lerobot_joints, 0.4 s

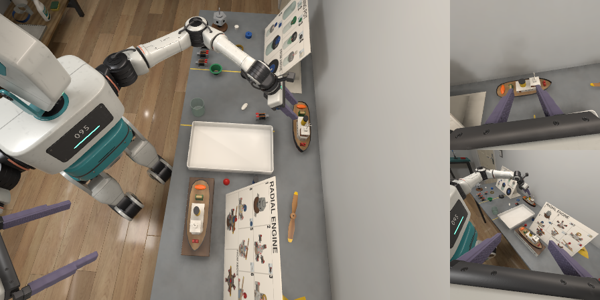R joints 89 49 -29 98 -63 101 -11, 409 -167 433, 19 73 -65, 97 -24 2, 128. L joints 95 75 -90 86 -118 66 48, 587 590 165, 54 35 -76, 54 -84 0, 60. Torso joints 284. Base. Camera 696 -9 1004, -24 32 -92, 79 61 1
{"right_j1.pos": 88.9, "right_j2.pos": 49.0, "right_j3.pos": -28.9, "right_j4.pos": 98.5, "right_j5.pos": -62.7, "right_j6.pos": 101.4, "right_j7.pos": -11.2, "right_grip.pos": 100, "left_j1.pos": 94.8, "left_j2.pos": 75.0, "left_j3.pos": -89.9, "left_j4.pos": 85.6, "left_j5.pos": -118.3, "left_j6.pos": 66.2, "left_j7.pos": 48.5, "left_grip.pos": 47, "t1.pos": 283.9, "forward.pos": 0.0, "left.pos": 0.0, "turn_left.pos": 0.0}

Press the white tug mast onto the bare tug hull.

{"done": true}
